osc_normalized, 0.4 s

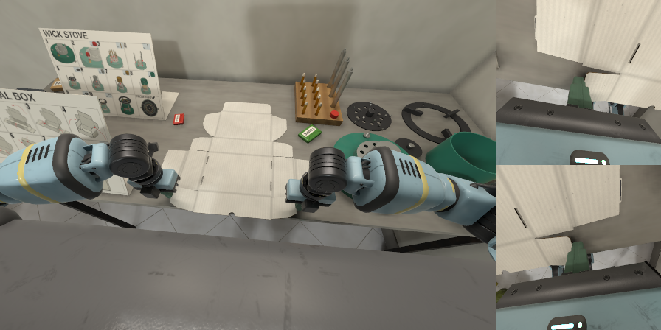R 371 -131 24, -1 3 -100, -2 -100 -3, 0. L 376 266 24, 1 -3 -100, -1 -100 3, 0. Base. Head 5 58. Camera 183 6 534, 53 4 -85, 8 -100 0

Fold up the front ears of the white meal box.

[0.004, 0.212, 0.194, 0.221, 0.002, -0.001, 1.00, -0.003, -0.213, 0.200, -0.216, 0.001, -0.006, 1.00, 0.000, 0.000, 0.000, 0.000, 0.000]
